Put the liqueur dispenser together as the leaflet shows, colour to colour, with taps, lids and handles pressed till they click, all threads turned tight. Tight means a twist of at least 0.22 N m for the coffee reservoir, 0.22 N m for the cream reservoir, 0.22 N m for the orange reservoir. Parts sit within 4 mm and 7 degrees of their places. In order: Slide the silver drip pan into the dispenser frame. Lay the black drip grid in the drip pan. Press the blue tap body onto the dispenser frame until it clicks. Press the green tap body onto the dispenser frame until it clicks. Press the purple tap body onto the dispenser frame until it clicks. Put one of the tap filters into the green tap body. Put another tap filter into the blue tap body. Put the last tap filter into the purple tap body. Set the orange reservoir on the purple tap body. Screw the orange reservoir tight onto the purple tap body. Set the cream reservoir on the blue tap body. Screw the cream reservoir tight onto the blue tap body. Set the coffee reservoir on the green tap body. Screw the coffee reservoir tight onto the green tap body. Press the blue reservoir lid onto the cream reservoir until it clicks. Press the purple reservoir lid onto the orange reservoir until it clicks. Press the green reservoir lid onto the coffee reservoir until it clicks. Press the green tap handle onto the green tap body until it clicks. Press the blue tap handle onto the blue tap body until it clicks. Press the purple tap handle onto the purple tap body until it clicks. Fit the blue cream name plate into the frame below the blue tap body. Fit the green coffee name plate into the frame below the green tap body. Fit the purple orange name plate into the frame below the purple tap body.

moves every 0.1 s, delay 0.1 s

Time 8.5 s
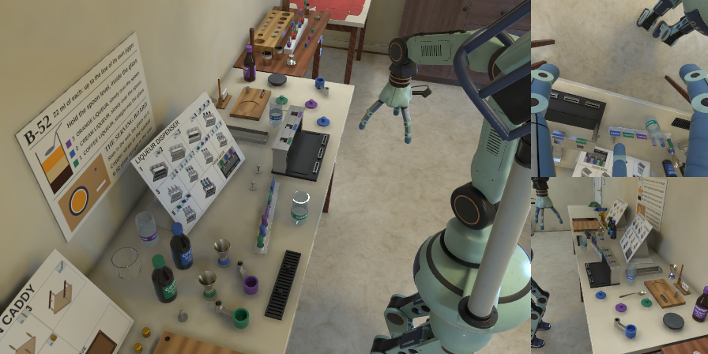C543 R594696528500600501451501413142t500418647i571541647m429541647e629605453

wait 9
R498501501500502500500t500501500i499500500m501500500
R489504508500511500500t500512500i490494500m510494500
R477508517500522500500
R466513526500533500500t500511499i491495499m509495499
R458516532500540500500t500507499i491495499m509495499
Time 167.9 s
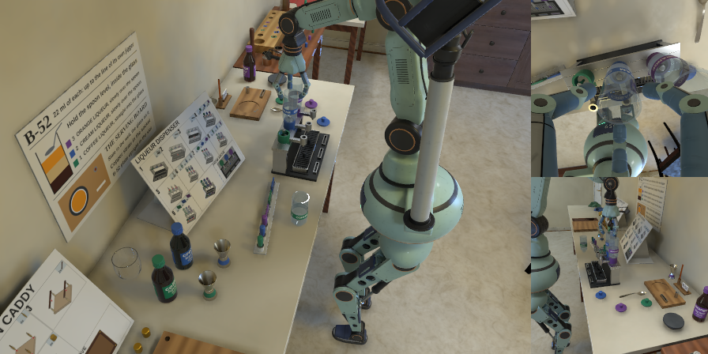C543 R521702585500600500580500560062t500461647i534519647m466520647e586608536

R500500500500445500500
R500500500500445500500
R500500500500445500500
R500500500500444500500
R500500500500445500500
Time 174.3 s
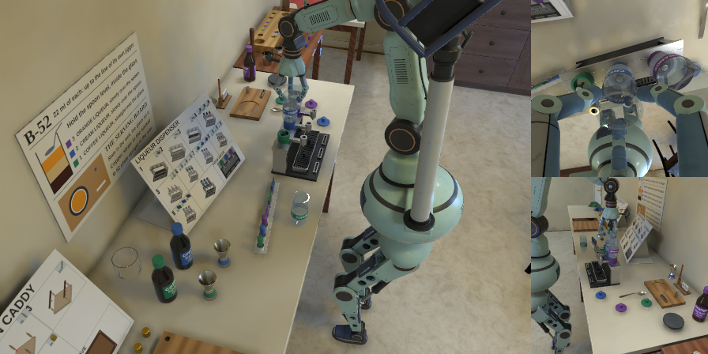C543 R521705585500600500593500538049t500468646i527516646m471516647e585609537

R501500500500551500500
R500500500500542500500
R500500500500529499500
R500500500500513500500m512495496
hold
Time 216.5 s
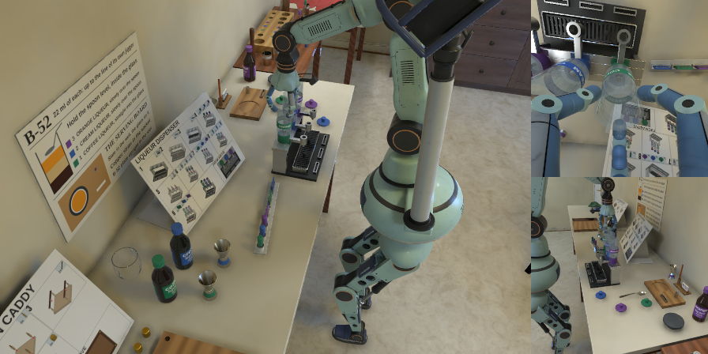C543 R515706564500600500430500428049t500467647i528516646m472516646e588608532

R500500500500553499500
R500500499500553499500
R500500499500553500500
R500500500500553500500
R500500500500553500500
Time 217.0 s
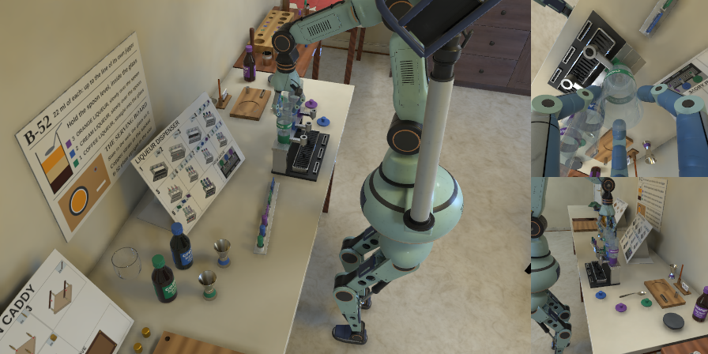C543 R515706564500600500402500519049t500468647i528516646m472516646e588608532

R500500499500554500500
R500500499500553500500
R500500499500553500500
R500500499500554500500
R500500499500554500500
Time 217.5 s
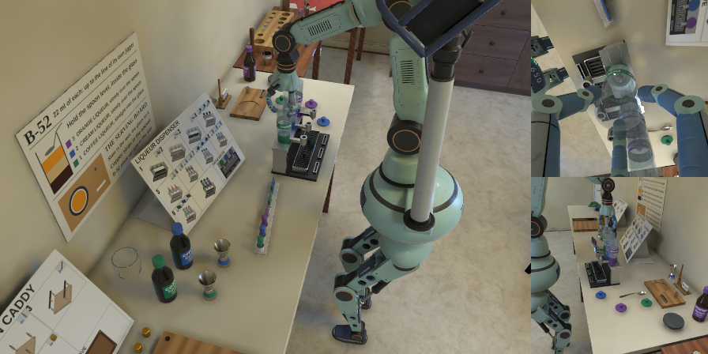C543 R515706564500600500463500593049t500468647i528517646m472516646e588608532

R500500500500554499500
R500499500500554499500
R500499499500552500500
R500500499500545500500
R500500500500535500500m508489496
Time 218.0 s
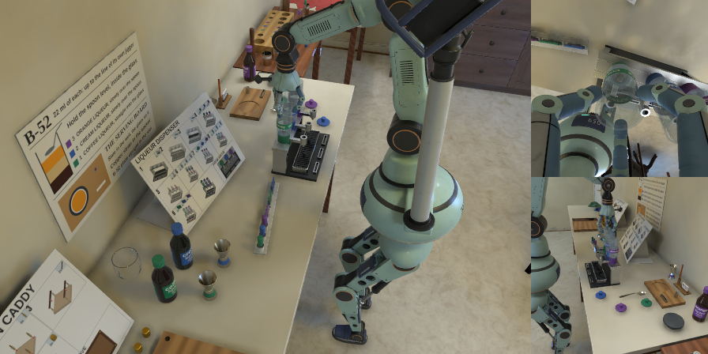C543 R516706564500600500557500582049t500468647i529515646m474518646e588608532

R499500500500521500500i485498496m506486496
Ri485503497m504483496
hold
Ri485505497m504482496
Rt500507498i491500498m506489497
Rt500502499i496501499m501495499
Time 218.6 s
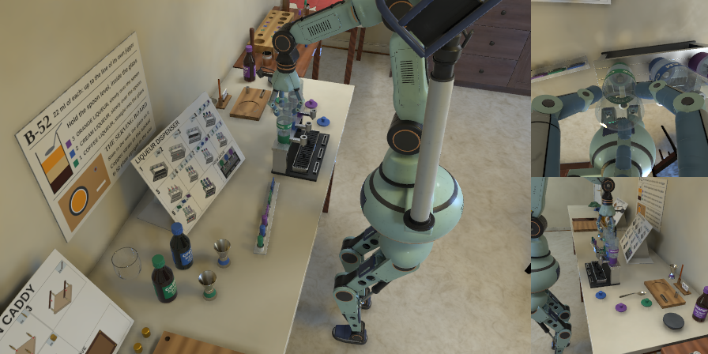C543 R515706564500600500580500560048t500468646i530512646m476522646e588608532

Rt500499500i501500500m499500500
Rt500497500i503501500m497501500
Rt500495500i504502500m495502500
Rt500487500i510509500m487503500
Rt500489500i507509500m487501500
Rt500493500m490499500
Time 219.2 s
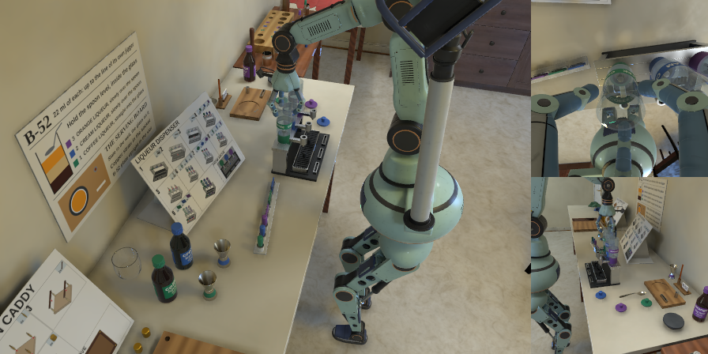C543 R515706564500600500581500559060t500462647i535514646m471525646e588608532

Ri501504500
Rm498498500
hold
hold
R501490500t500512500i490495500m510494500
R502480502
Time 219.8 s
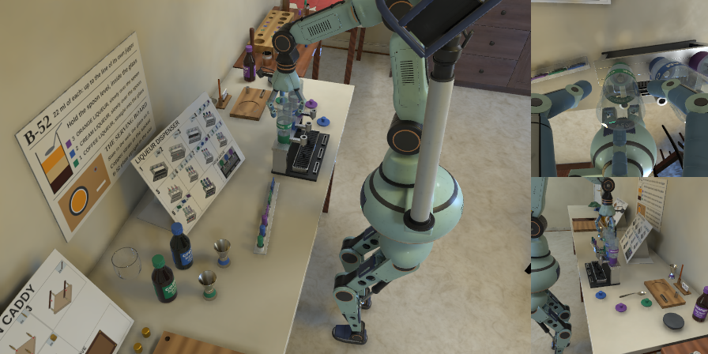C543 R515706564500600500581500559074t500455647i539522646m461523646e588608532

R507475508t500512500i490495500m510494500
R514475517500499500500t500507500i490495500m510494500
R525482530500497500500t500505500i496498500m504498500
R534489540500496500500t500505500i496498500m504498500
R539498545500496499500t500501500i500499500m501500500
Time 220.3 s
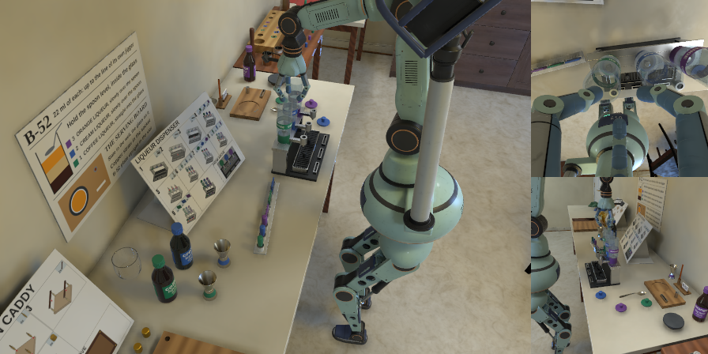C543 R522695572499600500580501561044t500470647i526515646m474515646e594606530

R540506546501497499500t500504499i495497499m505497499
R539514547501497500500t500501500i497499500m502499500
R536521546501496500500t500503499i497499499m503498499
R532530545501496499500t500499500i501501500m499500500
R529536544501497499500t500503499i497498499m504498499
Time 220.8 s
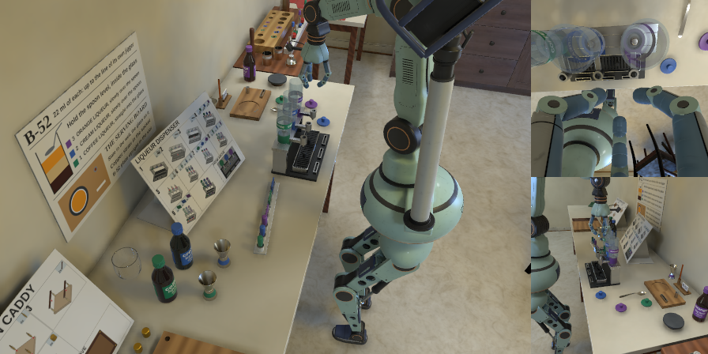C543 R543699596499600500575501566037t500474646i523513646m477513646e594606532

R525541542501497499500t500506499i493496498m507496498
R521545540t500508497i490494496m510494496
R517548537501498500500t500497501i502501501m497501501
R513550534
R510553531i507504503m493504503
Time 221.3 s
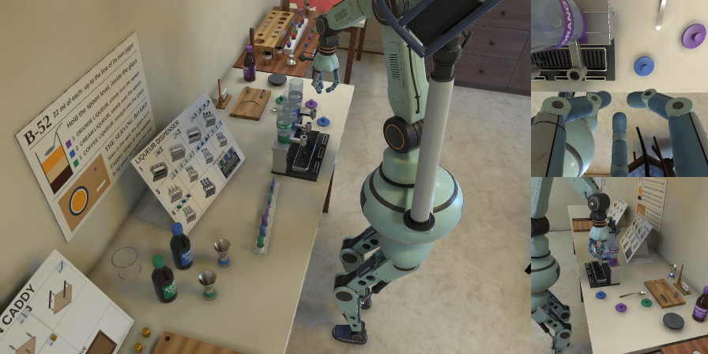C543 R556721617500600499572501569022t500480644i516509643m484509643e586612551

R508554527
R506546520
R504536513
R502519506
hold
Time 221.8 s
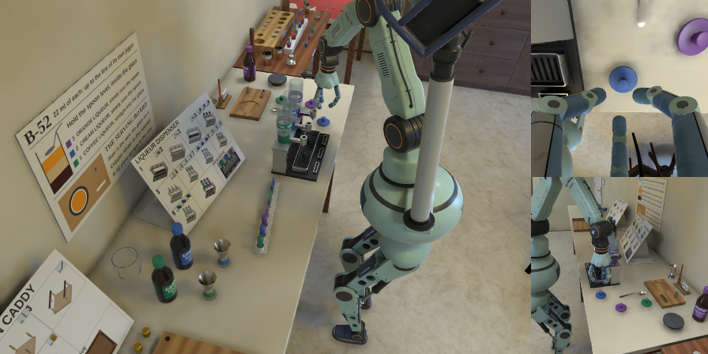C543 R560745630500600500572500570037t500473646i523513646m478513646e580623571

R500501500
hold
hold
hold
R502511500t500502500i498499500m502499500
R504522501t500505498i494496498m506497498
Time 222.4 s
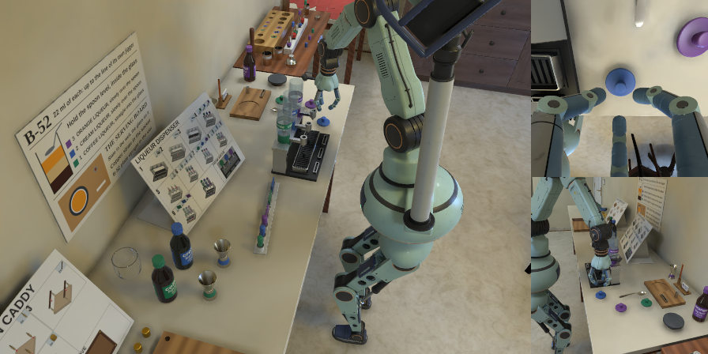C543 R560747631500600500572500570037t500473646i523513646m478513646e580623572

R504529502t500501500i499499500m502499500
R502529501t500504499i495497498m505497498
R501524500t500500501i500500501m500500501
R500516499500500500500t500499501i502501501m498501501
R500508500t500498501
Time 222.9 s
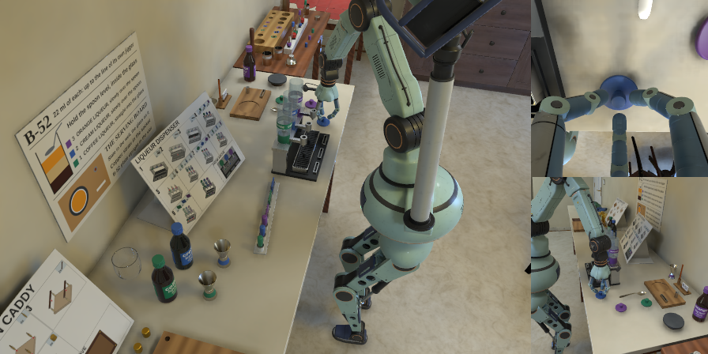C543 R561760631500600500572500570027t500478646i518511645m482510645e577630579

Ri502501501
R500500500
hold
Rt500505500i496497500m504498500
hold
Rt500505500i495497500
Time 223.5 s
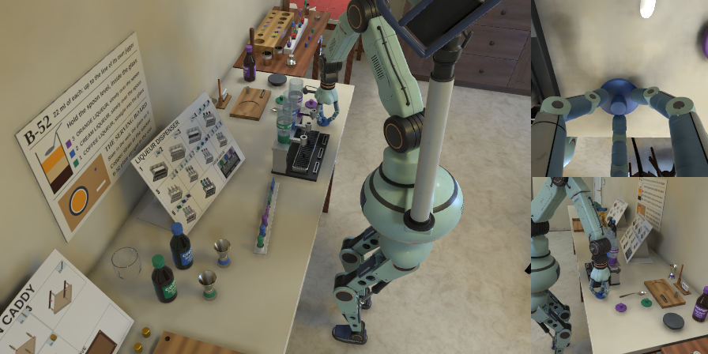C543 R561762631500600500572500570029t500478647i520511647m481511647e577631580

Rt500505500i495498500m504497500
Rt500505500i495498500m504498500
Rt500505500i495497500m504498500
Rt500505500i495497500m505497500
Rt500505497i493496496m507496496
Rt500514492i481489488m519489488
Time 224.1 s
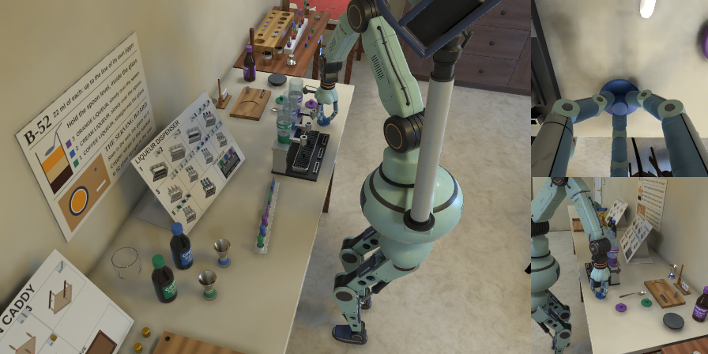C543 R561762631500600500572500570017t500484647i514508648m485509647e577631580

Rt500523485i472483477m528484478
Rt500524485i470483476m529483477
hold
hold
R500487500
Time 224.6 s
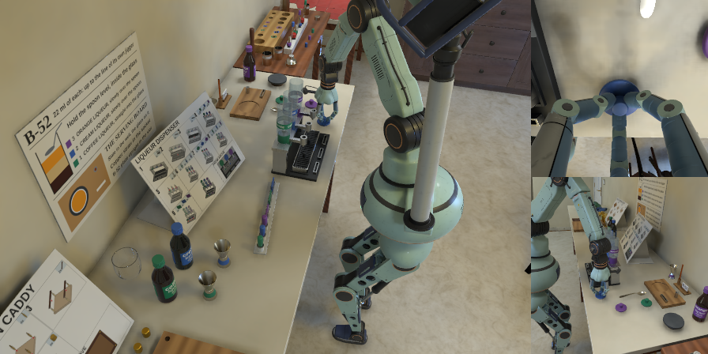C543 R561762631500600500572500570013t500486646i513508646m487507646e577631580

R499472498500498500500
R496457495500494500500
R494446491500490500500
R491440487500486500500
R489439484499482500500
